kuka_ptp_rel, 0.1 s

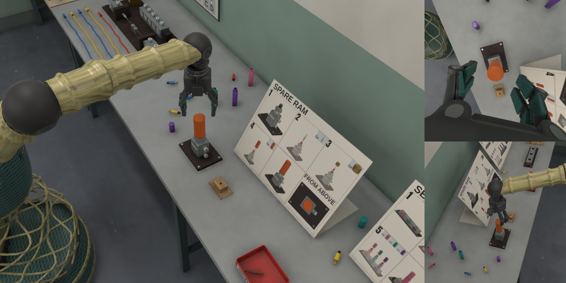R joints 138 16 43 82 142 76 139, 808 -57 218, 0 1 -100, 99 -16 0, 80. Torso joints 407. Base. Camera 702 -1033 1130, 10 67 -74, 99 -15 0

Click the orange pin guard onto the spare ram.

PTP_REL {A1 0.42, A2 -0.21, A3 0.33, A4 -1.14, A5 0.43, A6 1.34, A7 -0.39}
